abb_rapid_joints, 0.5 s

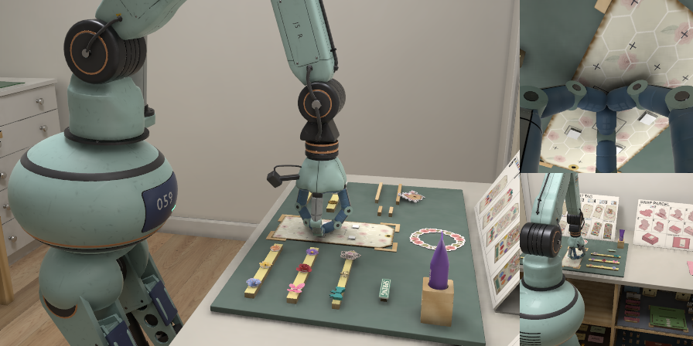R joints 1 39 119 0 16 -92, 408 -11 17, 0 0 -100, -1 100 0, 1, tips 0 -8 133, 8 5 133, -8 4 133. Torso joints 303. Base. Camera 588 -985 446, -28 91 -30, 96 29 -2
MoveAbsJ [1.4,39.1,119.0,0.2,15.9,-92.0], vmax, fine, tool0;
g_MoveTo 1.5;
Set_thumb [0.0,-8.3,132.6];
Set_index [7.8,4.5,132.7];
Set_middle [-7.7,4.4,132.8];
Set_torso [303.5];
Set_base [0.0,0.0,0.0];

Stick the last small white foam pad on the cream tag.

MoveAbsJ [1.4,40.2,118.6,0.3,15.2,-92.1], vmax, fine, tool0;
g_MoveTo 0.0;
Set_thumb [0.0,-1.2,128.4];
Set_index [-2.0,-1.6,125.6];
Set_middle [2.5,-1.0,125.3];
Set_base [-0.1,0.2,0.0];
